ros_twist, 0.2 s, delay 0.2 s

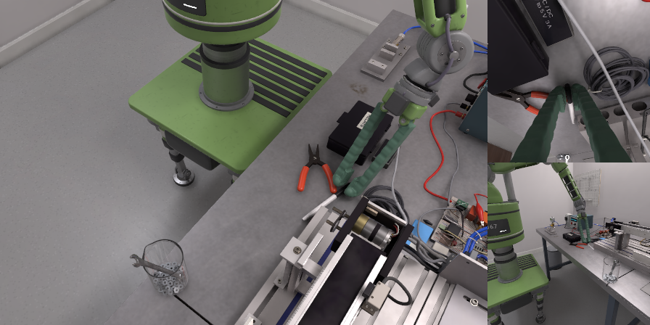R 336 579 805, 49 -13 -87, 25 97 0, 11. Camera 870 689 1534, -48 -36 -80, -60 80 1

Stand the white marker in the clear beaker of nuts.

twist: {linear: {x: 0.000, y: 0.000, z: 0.057}, angular: {x: 0.00, y: 0.00, z: 0.00}}
gripper: {position: 0.000}
